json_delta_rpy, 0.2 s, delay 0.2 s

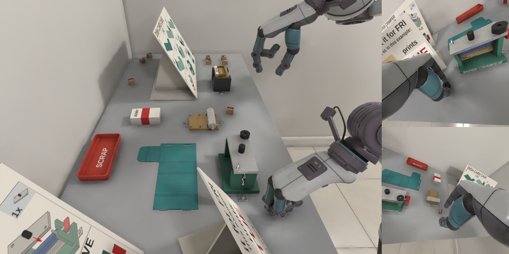R 660 -55 217, 0 0 -100, 100 0 0, 18, tips 22 31 153, 23 85 155, 8 55 93. L 562 248 22, 0 -1 -100, -78 -63 0, 8, tips 21 -39 153, 24 -78 155, 9 -56 79. Camera 652 580 482, 28 -73 -63, -93 -36 -1

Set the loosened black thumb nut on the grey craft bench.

{"right": {"grip": 0.16}, "left": {"grip": 0.07, "thumb": {"thumb_x": 0.2, "thumb_y": 1.4, "thumb_z": -0.9}, "index": {"index_x": 0.2, "index_y": -1.0, "index_z": 0.1}}}
